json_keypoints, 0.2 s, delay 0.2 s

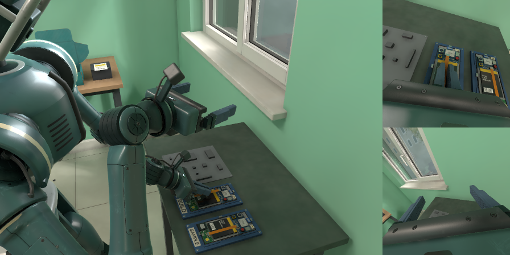R 436 -111 470, 78 60 -16, 59 -80 -12, 110. L 478 75 43, 80 9 -59, 11 -99 0, 8. Base. Camera 299 -669 757, 15 84 -53, 98 -20 -3
{"right": {"points": [342.1, -183.5, 489.6, 397.3, -59.2, 477.6, 474.3, -162.9, 462.5]}, "left": {"points": [381.9, 64.8, 113.8, 479.5, 61.5, 42.6, 476.4, 89.4, 42.7]}, "base": [0.0, 0.0, 0.000]}

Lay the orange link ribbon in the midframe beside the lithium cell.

{"right": {"points": [342.1, -183.4, 489.6, 397.3, -59.1, 477.7, 474.3, -162.7, 462.6]}, "left": {"points": [379.5, 49.4, 104.8, 477.1, 46.4, 33.7, 474.2, 73.3, 33.8]}}
